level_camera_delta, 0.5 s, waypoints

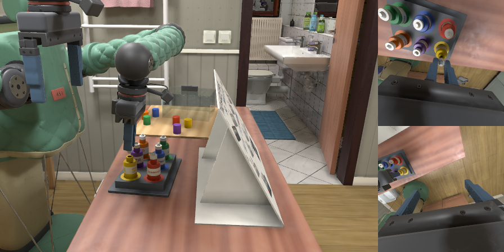R -220 135 574, 0 100 0, -19 0 -98, 110. L -147 334 799, -10 99 1, -10 0 -99, 16. Camera 453, 0 34 94, 100 -1 0

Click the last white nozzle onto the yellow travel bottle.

R500500500 L500515500500500500484
